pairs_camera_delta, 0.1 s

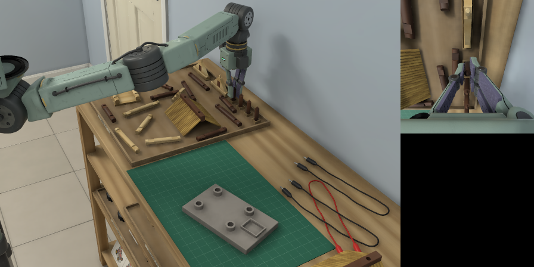R 106 -133 1508, -1 83 56, 88 -26 40, 10. Base. Camera 779, 1 -83 -56

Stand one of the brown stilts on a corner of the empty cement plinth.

position x=+0 y=-18 z=-16 rotation rx=+0.1 ry=-0.1 rz=-0.1 grip=-10 | base forward=+0 left=+0 turn_left=+0.0
